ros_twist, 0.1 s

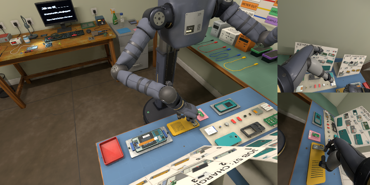R 467 -246 53, 1 3 -100, 41 91 3, 6, tips 17 32 105, 18 61 106, 6 43 73, -9 40 65, -21 39 59. L 607 80 398, 5 -83 -55, -99 -10 5, 96, tips 15 12 123, 21 -106 124, 4 -106 125, -13 -107 122, -28 -104 102. Base. Camera 793 -621 680, -68 26 -69, 41 91 -5

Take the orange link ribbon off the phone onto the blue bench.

right_twist: {linear: {x: 0.004, y: -0.103, z: -0.004}, angular: {x: 0.02, y: 0.00, z: -0.74}}
right_gripper: {position: 0.010}
right_thumb: {thumb_x: 0.000, thumb_y: 0.000, thumb_z: 0.000}
right_index: {index_x: -0.003, index_y: 0.015, index_z: 0.005}
right_middle: {middle_x: 0.000, middle_y: 0.000, middle_z: 0.000}
right_ring: {ring_x: 0.000, ring_y: 0.000, ring_z: 0.000}
right_little: {little_x: 0.000, little_y: 0.000, little_z: 0.000}
left_twist: {linear: {x: 0.000, y: 0.000, z: 0.000}, angular: {x: 0.00, y: 0.00, z: 0.00}}
left_gripper: {position: 0.096}
left_thumb: {thumb_x: 0.000, thumb_y: 0.000, thumb_z: 0.000}
left_index: {index_x: 0.000, index_y: 0.000, index_z: 0.000}
left_middle: {middle_x: 0.000, middle_y: 0.000, middle_z: 0.000}
left_ring: {ring_x: 0.000, ring_y: 0.000, ring_z: 0.000}
left_little: {little_x: 0.000, little_y: 0.000, little_z: 0.000}
cmd_vel: {linear: {x: 0.000, y: 0.000}, angular: {z: 0.00}}
